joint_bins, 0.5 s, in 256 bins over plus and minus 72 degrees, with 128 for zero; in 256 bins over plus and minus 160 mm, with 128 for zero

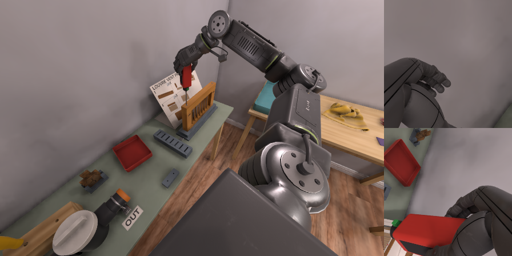R joints 102 82 -79 95 110 -69 -70, 519 -412 1200, 51 -20 -83, 30 95 -5, 36, tips 14 12 106, 16 60 105, 3 61 105, -10 61 101, -23 61 92. L joints 110 77 -85 110 81 -72 29, 517 347 1215, 14 -1 -99, -99 9 -14, 63, tips 13 -2 104, 18 -77 105, 4 -77 105, -11 -77 102, -23 -76 91. Torso joints 768. Base. Head -44 47. Camera 111 -56 1438, 49 -47 -74, -70 -72 0

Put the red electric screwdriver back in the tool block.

126 126 130 120 138 121 110 66 122 128 128 128 128 128 128 128 128 128 129 128 128 128 128 128 128 128 128 128 128 128 198 128 128 128 128 128 128 128 128 128 128 128 128 128 128 128 128 128 128 128 128 128
